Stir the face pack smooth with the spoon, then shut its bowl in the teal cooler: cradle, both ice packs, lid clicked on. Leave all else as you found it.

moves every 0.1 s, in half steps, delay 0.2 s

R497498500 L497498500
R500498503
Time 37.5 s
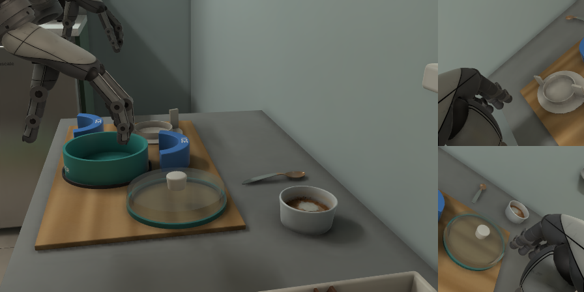C522 R449552390500600500599500510104t509490633i525612635m507613635r489613631e382546322 L421542512500600500401500490104t509510633i525388635m506387635r489387631e365524587

R506498508500498500500e509494508
R519498517500496503500e518480513
R532498527500494506500e525468520
R544498535502492507500e528456525 Le501500499
R556494540502492507500e528440528
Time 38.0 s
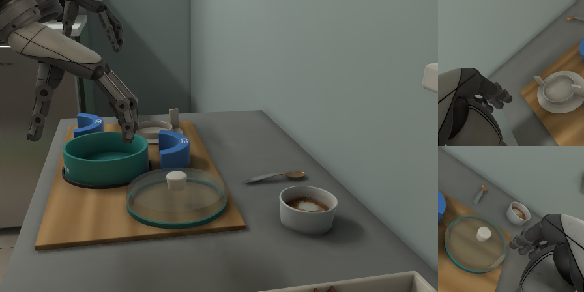C522 R452553392498600500599502512104t509490633i525612635m507613635r489613631e385542324 L421543511500600500401500490104t509510633i525388635m506387635r489387631e365524587

R564494534500494506500e530434535
R569484525500496503500e526426537
R571476513e519420536
R572466501501504496500e512418535
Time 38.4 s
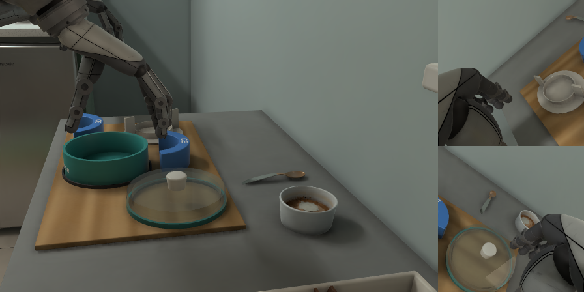C522 R464552400492600500598508517104t509490633i525612635m507613635r489613631e391528331 L421542512500600500401500490104t509510633i525388635m506387635r489387631e365523587

R570460488501506493500e506424532
R564454477501508490500e500428530
R554452470499508489500e495438523
R541456470499508489500e494450519
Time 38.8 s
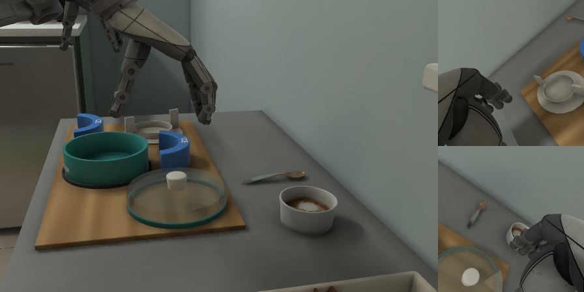C522 R479545400493600500599507515104t509490633i525612635m507613635r489613631e392511338 L421542512500600500401500490104t509510633i525388635m506387635r489387631e365523587

R529466477501506490500e496468513
R515480487e498484509
hold
hold
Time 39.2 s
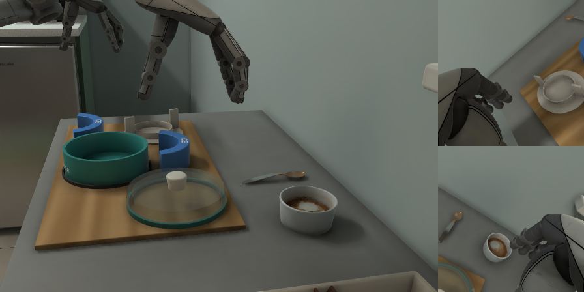C522 R488537394499600501599501510104t509490633i525612635m507613635r489613631e391504340 L421542512500600500401500490104t509510633i525388635m506387635r489387631e365523587

R497496500
R497496500499500499500
B502500500
B509501500
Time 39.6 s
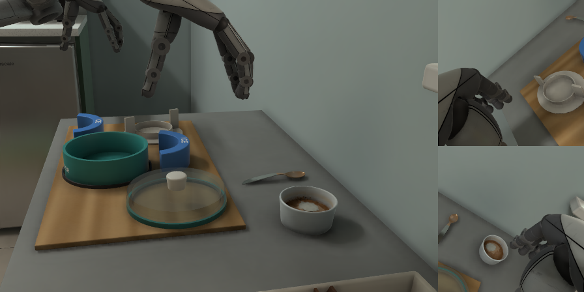C522 R488537394500600500599500510104t509490633i525612635m507613635r489613631e390503340 L421542512500600500401500490104t509510633i525388635m506387635r489387631e365523587

B518502500
B523503500
B517502500
hold
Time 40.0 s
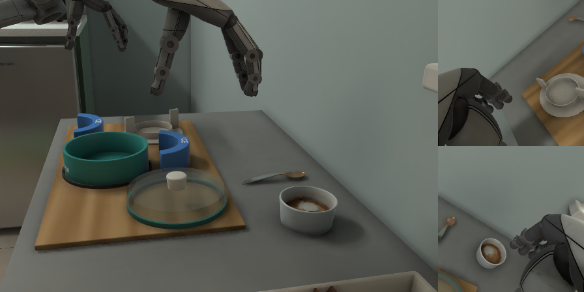C522 R494537395500600500599500510104t509490633i525612635m507613635r489613631e397503342 L427542513500600500401500490104t509510633i525388635m506387635r489387631e371523588

hold
hold
hold
hold
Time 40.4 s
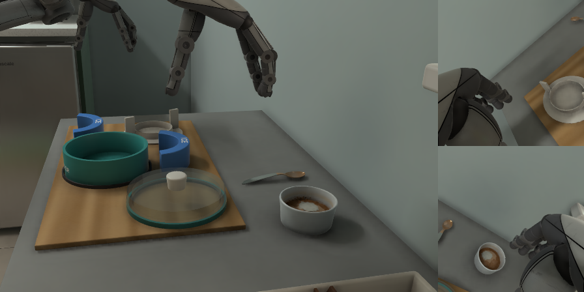C522 R495536395501600500599499510104t509490633i525612635m507613635r489613631e398503342 L428542513500600500401500490104t509510633i525388635m506387635r489387631e372523589

hold
hold
hold
R497498500m500499500 L497498500
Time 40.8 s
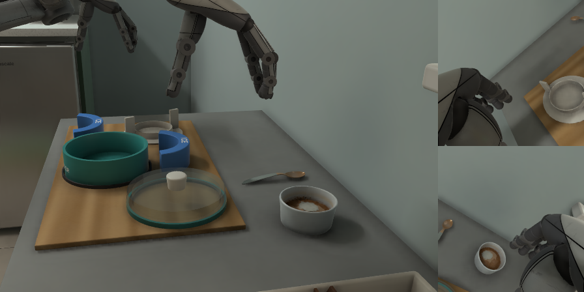C522 R496537396500600500599500510104t509490633i525612635m507613635r489613631e398503342 L429542513500600500401500490104t509510633i525388635m506387635r489387631e373523589

Ri497500500m499484499r500491501
Ri494500500m498457486r499460495
Ri493500499m499442461r500434467
Ri494500499m501454449r500444446
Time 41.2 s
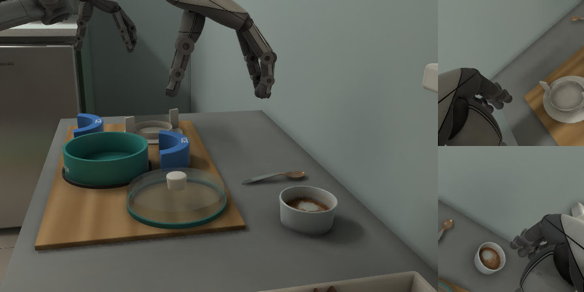C522 R496537396500600500599500510096t509490633i522612635m505593633r488598632e398503342 L429542513500600500401500490104t509510633i525388635m506387635r489387631e373523589

Rm502479461r502473451
Rm501495482r501496473
Rr501500490
Rr500500495
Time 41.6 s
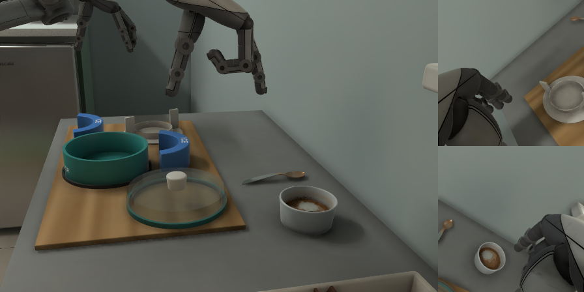C522 R496537396500600500599500510074t509490633i516612634m507547582r489543576e398503342 L429542513500600500401500490104t509510633i525388635m506387635r489387631e373523589

Rm500500499
hold
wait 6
R500504506501504499500t500504501i500492502 L498498514
R503510511504512498500t501508501i500489502 L495498533
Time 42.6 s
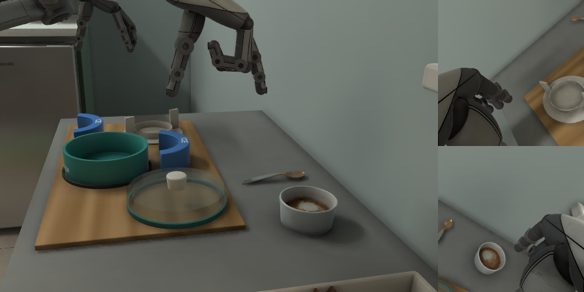C522 R496537396500600500599500510073t509490633i516612634m507547580r489543571e398503342 L429542513500600500401500490104t509510633i525388635m506387635r489387631e372523589

R508522521507520498500t501510500i500487501 L492500560
R513530528507528498500t502511500i500489499 L489500584
R517536532510534498500t501509500i500490496 L488498600
R517538535511536497500t502510497i500490493 L488496605
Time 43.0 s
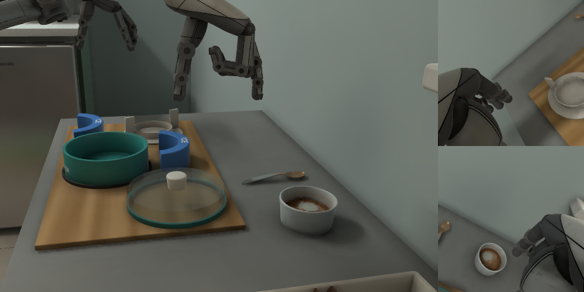C522 R498540399501600504600499500058t510499634i516599636m507547580r489543571e401505344 L428543522500600500401500490104t509510633i525388635m506387635r489387631e362524596

R519540533511536497500t502510493i500490490 L488498605
R517540535511536497500t503510490i501490492 L488498605
R519540533511536497500t503510491i501491495e529516540 L488498603
R517540532510536495500t502510495i501490499 L489498593
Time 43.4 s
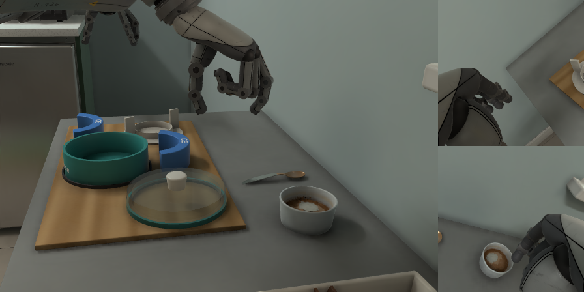C522 R502549406505599511596498474037t513513629i516585626m507547580r489543571e406509350 L426542544500600500401500490104t509510633i525388635m506387635r489387631e340522604

R517538535511536497500t501509498i500495500 L492498568
R517540535511536497500i500495500 L495498544
R519540533511536497500t500504500 L497498519
R516540533511536497500t500503500
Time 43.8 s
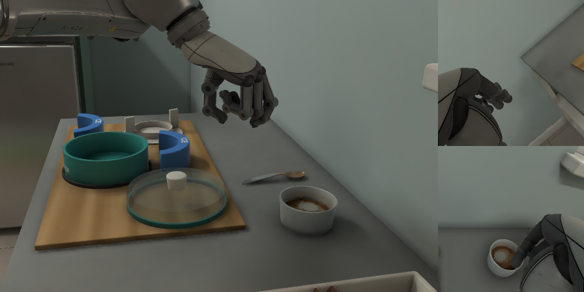C522 R506557414510598517586500449021t515524623i517575624m507547580r489543571e412513359 L424543562500600500401500490104t509510633i525388635m506387635r489387631e326519606

R516540533511536497500t500499499i501496499
R517538535511536497500t500505498i502491497m500500497r500501497
R517540535511536497500t500502500i500499500m500500501r500501500e526528561
R517540535510536495500t500506499i500497499m500500499r500500499e523528564
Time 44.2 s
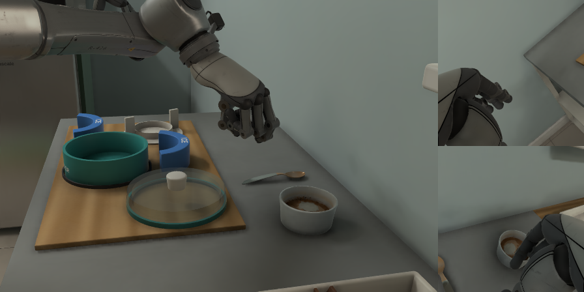C522 R510566422517596521570503428017t516526622i518571623m507547580r489543571e418518369 L424543563500600500401500490104t509510633i525388635m506387635r489387631e326518606

R516540533510536495500t500500501i499505502m500500502r500499502e522528568
R516540533511536497500
R516536533511534497500i499504501r500500501
R514532532511532497500
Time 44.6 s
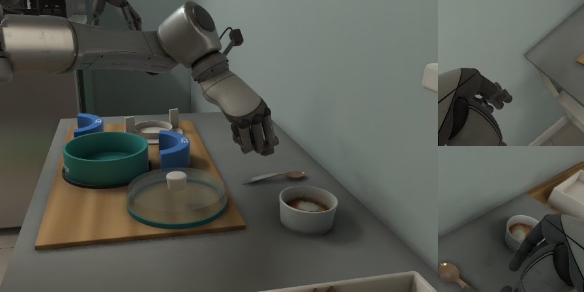C522 R515575429525594523549508413012t516530622i518570623m507547579r489543571e422524382 L424543563500600500401500490104t509510633i525388635m506387635r489387631e326518606

R510526522507524498500
R505516512504516498500
R502506504
hold
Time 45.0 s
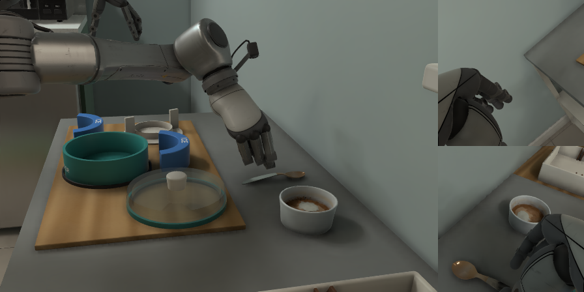C522 R518582435531592523530514406014t516529622i517573624m507547580r489543571e423529393 L424543563500600500401500490104t509510633i525388635m506387635r489387631e326518606

hold
hold
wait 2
R497496497 L497496497
hold
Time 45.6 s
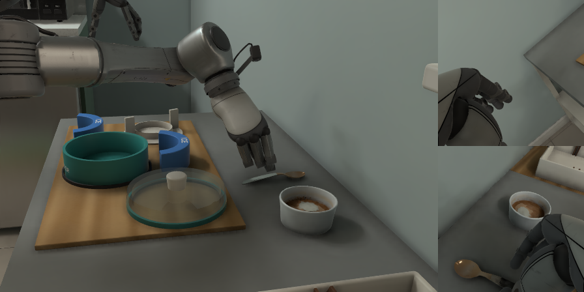C522 R518582436532592523528514405014t516529622i517573624m507547580r489543571e424530394 L424543563500600500401500490104t509510633i525388635m506387635r489387631e326518606

R497496497
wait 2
R499504499500502500500
R499514499500504500500
R499530499
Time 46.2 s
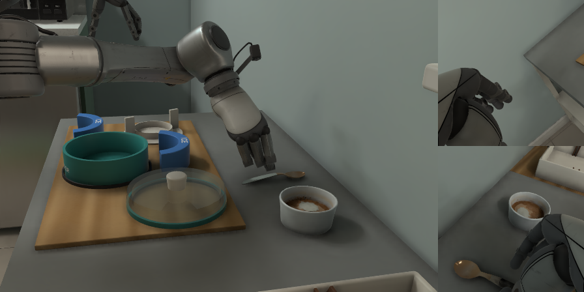C522 R518582436532592523528514405014t516529622i517573624m507547580r489543571e424530394 L424542563500600500401500490104t509510633i525388635m506387635r489387631e326518606

R497538500
R496532499
R497518497
R497506497
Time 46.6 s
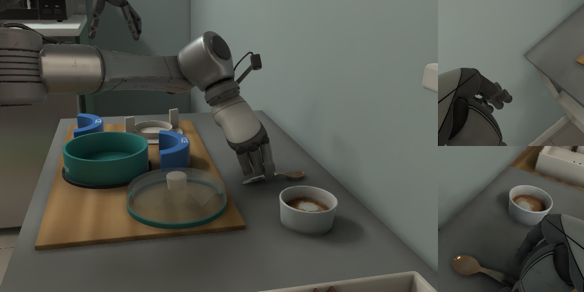C522 R518588436532592522527514405014t516529622i517573624m507547580r489543571e424534394 L424542563500600500401500490104t509510633i525388635m506387635r489387631e326518606

hold
R499500499
hold
hold
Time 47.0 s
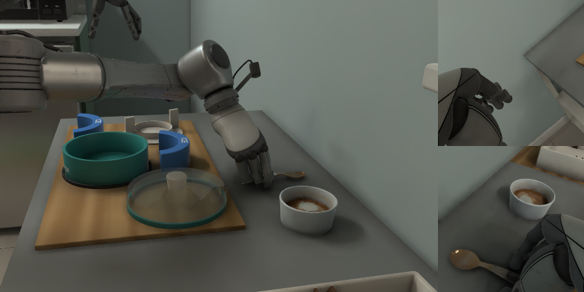C522 R518590436532592523527514405014t516529622i518573624m507547580r489543571e424534394 L424542563500600500401500490104t509510633i525388635m506387635r489387631e326518606

Rt500502500i500499500
Rt501505500i501495500
Rt501505500
Rt501505500
Rt501505500i500496500
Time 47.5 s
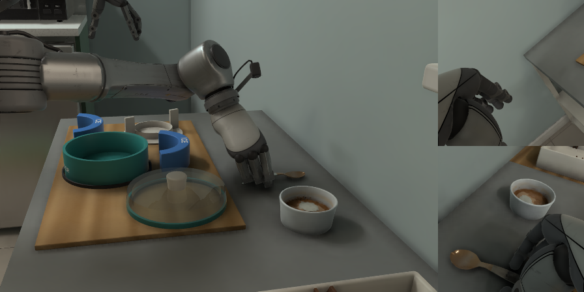C522 R518590436532592523527514405010t517532622i518570623m507547580r489543571e424534394 L424542563500600500401500490104t509510633i525388635m506387635r489387631e326518606

Rt501505500i500496500
Rt501505500i500495500
Rt501505500i501495500
Rt500501500i500498500
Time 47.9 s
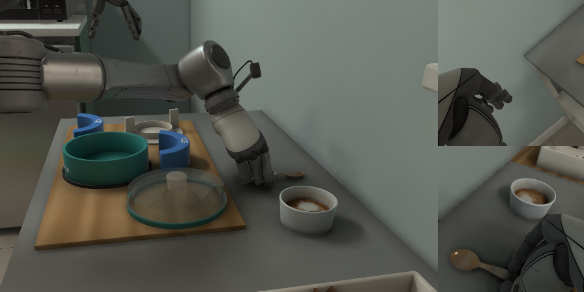C522 R518590436532592523527514405002t518538622i519565624m507547580r489543571e424534394 L424542563500600500401500490104t509510633i525388635m506387635r489387631e326518606

Rt501509497i502492496m500500499r500500499
Rt502518492i503484491m500500496r500500497
Rt503524487i505478486
R497496497t502520490i503481489m500500497r500500497
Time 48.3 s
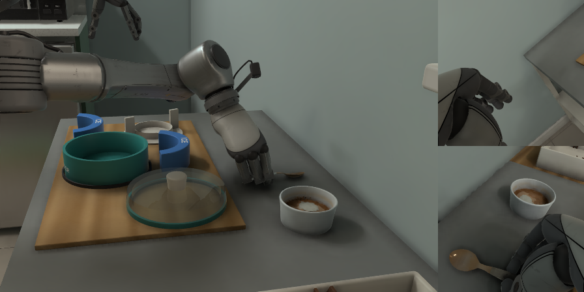C522 R518590436532592523527514405000t518543622i520560622m507547579r489543571e424534394 L424542563500600500401500490104t509510633i525388635m506387635r489387631e326518606

R497488497t502521490m500500497r500500497
R499476499t502521490m500500497r500500497
R499458499t502521490i504481488m500500497r500501497e498476509
R497444497t502520489m500500497r500501497
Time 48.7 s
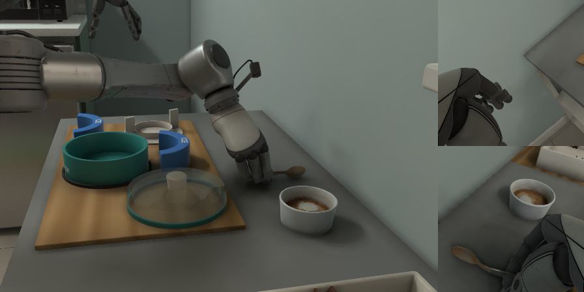C522 R518589436532592523527514405000t519545621i520558622m507547575r489544567e424533394 L424542563500600500401500490104t509510633i525388635m506387635r489387631e326518606

R497436497499500499500t502520489m500500497r500501497
R500440494496496502500t502521489m500500497r500501497
R502452489492488503500t502521489m500500497
R505466483486480504500t502521489m500501498r500501498
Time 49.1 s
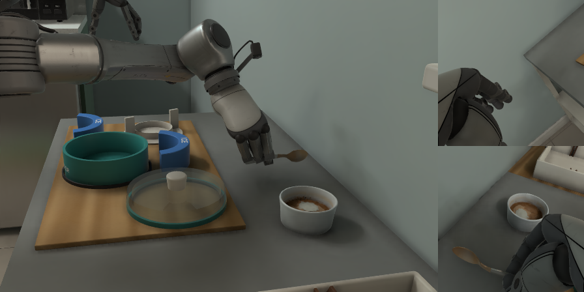C522 R518577436533592522527513405000t519545621i520558622m507547571r489545563e423527395 L424542563500600500401500490104t509510633i525388635m506387635r489387631e326518606

R509478475483474504500t502521489m500501498r500501499
R510486474479470505500t502521489m500501499r500501499
R510488474479470505500t502521489
R510488474479470505500t502521489
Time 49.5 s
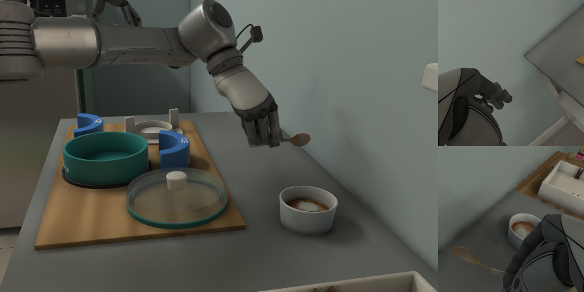C522 R520571432527595517541505409000t519545621i520558622m507548568r489546560e423524393 L424542563500600500401500490104t509510633i525388635m506387635r489387631e326518606

R510488474479468505500t501521489e498490493
R510486474478468504500t501521489
R510486474478470504500t501521489
R510490474479470505500t501521489
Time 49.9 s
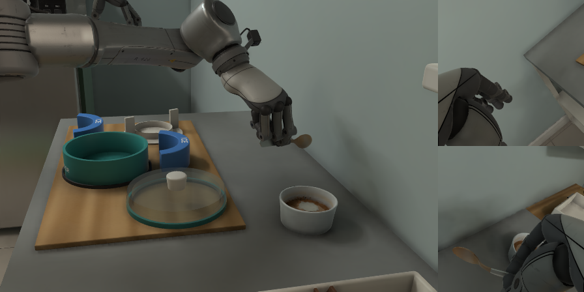C522 R522569427520598506561493421000t519545621i520558622m507548568r489546560e422521391 L424542563500600500401500490104t509510633i525388635m506387635r489387631e326518606

R510490474479470505500t501521489
R509488473480468504500t501521489
R507488474480468504500t501521489
R507490474479470505500t501521489i504481487
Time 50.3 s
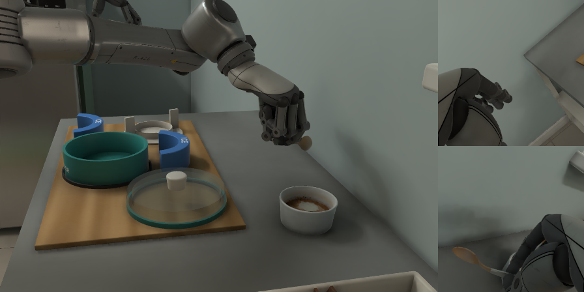C522 R525567421516599494577484439000t519545621i520558622m507548568r489546560e422520387 L424542563500600500401500490104t509510633i525388635m506387635r489387631e326518606

R509488475479470505500t501520489
R509488475479470505500t501520489e497492492
R507488474479470505500t501520489e497492489
R509488473479468505500t501520489e496496486
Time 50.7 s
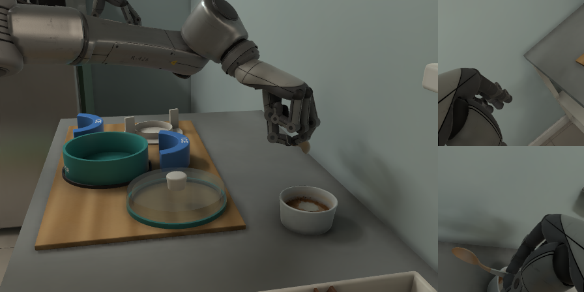C522 R527565416514597482590480461000t519545621i520558622m507548568r489546560e421518384 L424542563500600500401500490104t509510633i525388635m506387635r489387631e326518606

R507490474479468505500t501520489e496498486
R507492474479470505500t501520489e497498489 L497498497
R507490474479470505500t501520489
R509490475480470504500t501520489
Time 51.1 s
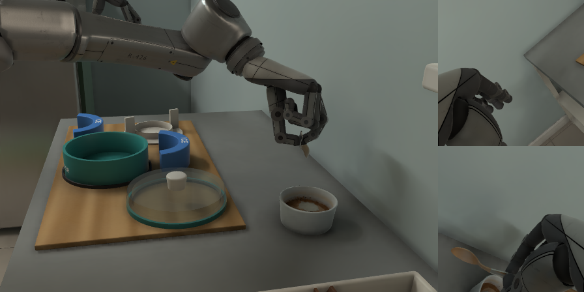C522 R529563410516594470597479486000t519545621i520558622m507548568r489546560e420516380 L424542563500600500401500490104t509510633i525388635m506387635r489387631e326518606

R507490474480470504500t501520489
R507490471479470505500t501520489
R506490473481468507500t501520489
R507490474481468507500t501520489
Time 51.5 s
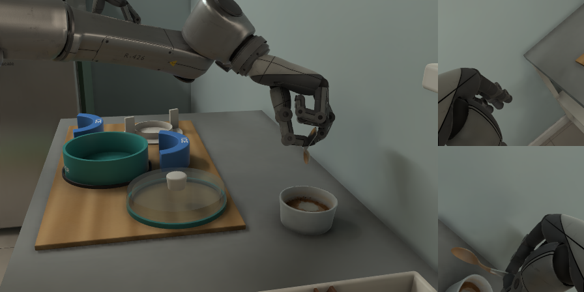C522 R532561404520589460598483511000t519545621i520558622m507548568r489546560e419516376 L424542563500600500401500490104t509510633i525388635m506387635r489387631e326518606

R507490474479470505500t501520489
R507490474479470505500t501520489
R506490473479470505500t501520489e497494494
R506490473479470505500t501520489
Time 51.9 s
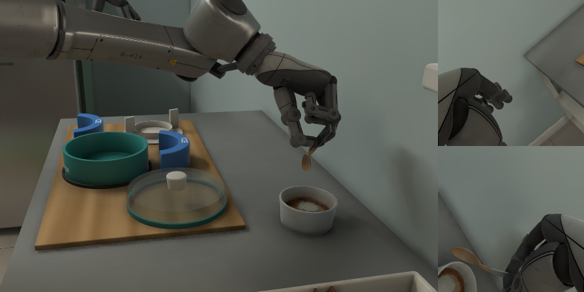C522 R534559399526583451593491535000t519545621i520558622m507548568r489546560e418515373 L424542563500600500401500490104t509510633i525388635m506387635r489387631e325518606

R506490473480470504500t501520489
R506490476483472504500t501520489
R503492481486480504500t501520489
R501494487490486502500t501520489
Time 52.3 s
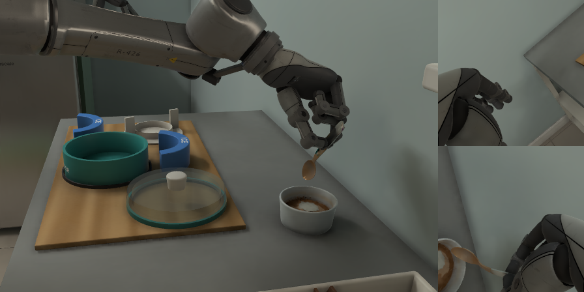C522 R536557393535577446583501555000t519545621i520558622m507548568r489546560e417513370 L424542563500600500401500490104t509510633i525388635m506387635r489387631e325518606

Rt501520489
Rt501520489
Rt501520489
R497498497500500500500t501520489
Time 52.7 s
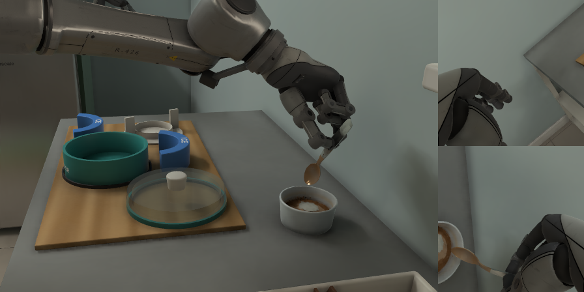C522 R537557391539574445578505562000t519545621i520558622m507548568r489546560e417513370 L424542563500600500401500490104t509510633i525388635m506387635r489387631e325518606

Rt501520489
Rt501520490
Rt501520490
Rt501520490
R496500499t501520489
Rt501520489
Rt501520489
Rt501520489
Rt501520489
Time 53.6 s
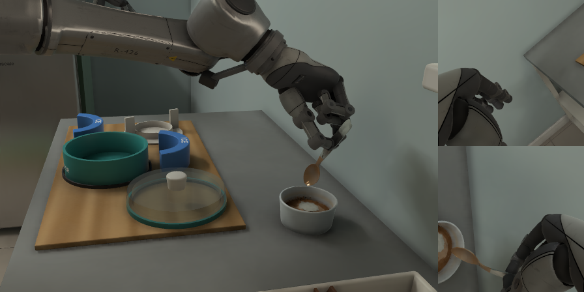C522 R537557391539574445578505562000t519545621i520558622m507548568r489546560e416513370 L424542563500600500401500490104t509510633i525388635m506387635r489387631e325518606

Rt501520490
R497506500t501520490
R497522500t501520490
R497538503t501520489
R496550504t501520489
R500550508t501520490
R510540509t501520490e516528528
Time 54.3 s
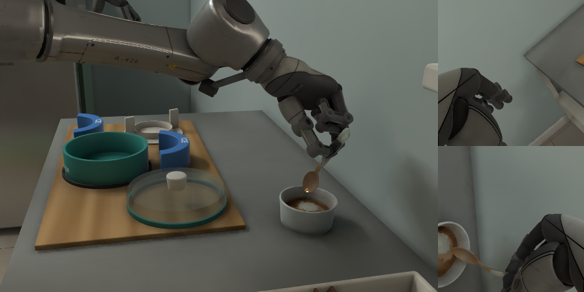C522 R537563392539574445578505562000t519545621i520558622m507548568r489546560e417517369 L424542563500600500401500490104t509510633i525388635m506387635r489387631e325518606

R520526505t501520490e518524540
R528514496t501520490
R519506482500500500500t501520490
R498502469t501520490
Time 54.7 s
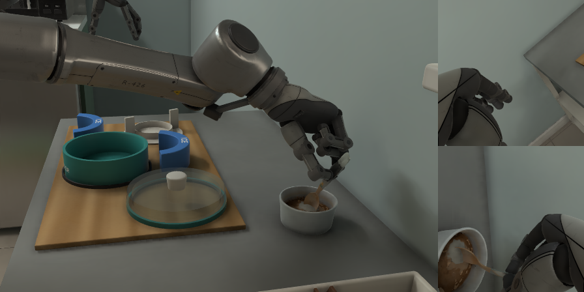C522 R540570393538574445578506562000t519545621i520558622m507548568r489546560e420522375 L424542563500600500401500490104t509510633i525388635m506387635r489387631e325518606

R480498466t501520490
R469498469t501520490
R462498482t501520490
R459498495t501520490
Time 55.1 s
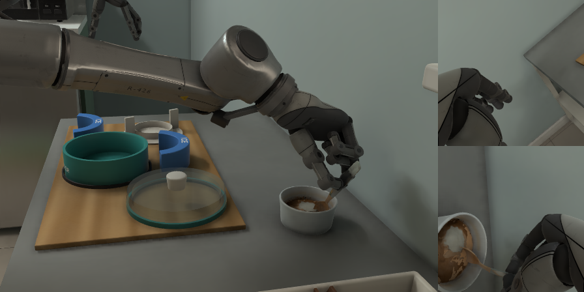C522 R540571388538574445578506562000t519545621i520558622m507548568r489546560e418521369 L424542563500600500401500490104t509510633i525388635m506387635r489387631e325518606

R461498510t501520490
R470498524t501520490
R486498533t501520490
R503500538t501520490
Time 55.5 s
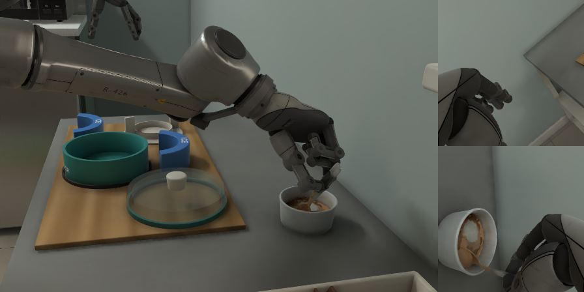C522 R532571388539574445578505562000t519545621i520558622m507548568r489546560e415518362 L424542563500600500401500490104t509510633i525388635m506387635r489387631e325518606

R516498533t501520490
R524498527t501520490
R529498516t501520490
R536498502t501520490e520520556
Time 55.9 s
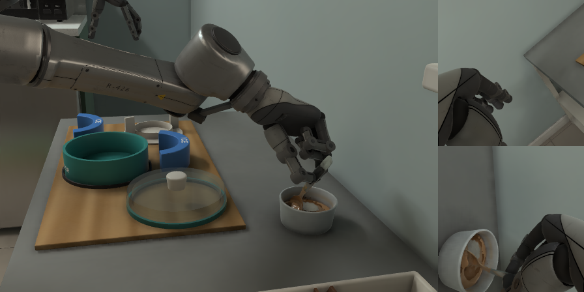C522 R534571395538574444578506562000t519545621i520558622m507548568r489546560e418519369 L424542563500600500401500490104t509510633i525388635m506387635r489387631e326518606

R533498487t501520490e517522547
R525496472t501520490e510518531
R511498461t501520490
R494498459t501520490
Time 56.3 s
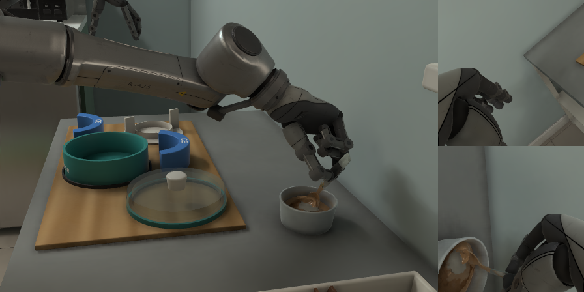C522 R541571395538574445578506562000t519545621i520558622m507548568r489546560e420523377 L424542563500600500401500490104t509510633i525388635m506387635r489387631e325518606

R478498464t501520490
R469498472t501520490
R462498482t501520490
R459500495t501520490i504480487
